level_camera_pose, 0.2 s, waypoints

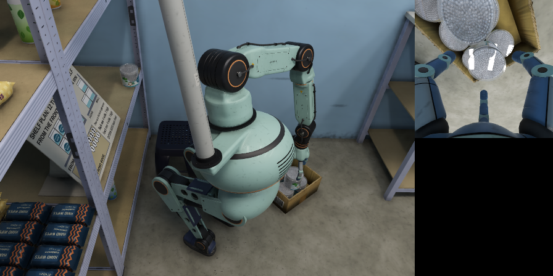R 444 1189 1134, 0 100 0, 90 0 -43, 111, tips 0 -64 147, 55 32 147, -55 32 147. Base. Camera 1393, 1 66 75, 100 -2 0
R611797533500600500590500457111t500500500i500500500m500500500 B500500500

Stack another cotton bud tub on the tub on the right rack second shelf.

R611803534500600501590500457112
